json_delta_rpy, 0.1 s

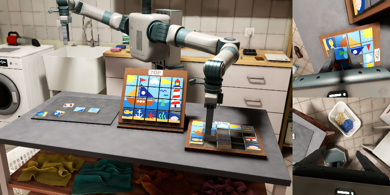R 508 -278 301, 0 0 -100, -36 -93 0, 128. L 253 853 70, 0 -1 -100, -73 -68 0, 51. Base. Camera 1040 1654 610, -48 -81 -35, -86 51 0

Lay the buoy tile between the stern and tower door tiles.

{"left": {"position": {"x": -17.9, "y": 14.3, "z": -1.4}, "rotation": {"roll": 0.3, "pitch": -0.4, "yaw": 0.8}, "grip": 0.35}}
